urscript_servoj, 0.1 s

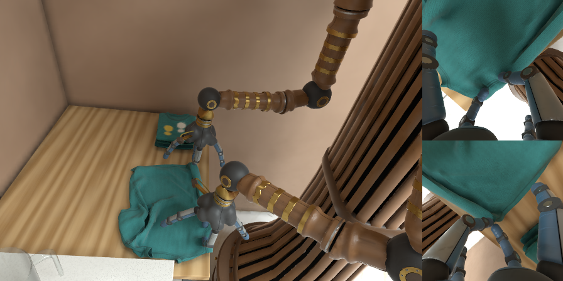R joints -28 -9 9 103 4 -87 101, 477 -108 58, 9 7 -99, 13 -99 -6, 0, tips 0 -11 176, 116 0 177, 0 8 175, -116 0 177. L joints -62 -29 26 108 5 -75 135, 392 185 19, 18 3 -98, 13 -99 0, 37, tips 0 30 175, 140 0 162, 0 -26 174, -140 0 163. Torso joints 624. Camera 410 694 827, 1 -77 -63, -99 -11 12
servoj([-0.4821, -0.1583, 0.1577, 1.7927, 0.0619, -1.5252, 1.7686]) # right
rq_move(255) # right
set_thumb([0.000, -0.011, 0.176]) # right
set_index([0.116, 0.000, 0.177]) # right
set_middle([0.000, 0.008, 0.175]) # right
set_ring([-0.116, 0.000, 0.177]) # right
servoj([-1.0763, -0.5018, 0.4603, 1.8935, 0.0840, -1.3117, 2.3648]) # left
rq_move(207) # left
set_thumb([0.000, 0.030, 0.175]) # left
set_index([0.140, 0.000, 0.162]) # left
set_middle([0.000, -0.026, 0.174]) # left
set_ring([-0.140, 0.000, 0.163]) # left
set_torso([0.624])

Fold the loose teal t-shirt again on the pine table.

set_middle([0.000, 0.008, 0.174]) # right
set_ring([-0.115, 0.000, 0.177]) # right
servoj([-1.0758, -0.5000, 0.4596, 1.8885, 0.0830, -1.3083, 2.3643]) # left
rq_move(223) # left
set_thumb([0.000, 0.026, 0.174]) # left
set_index([0.132, 0.000, 0.168]) # left
set_middle([0.000, -0.020, 0.172]) # left
set_ring([-0.132, 0.000, 0.169]) # left
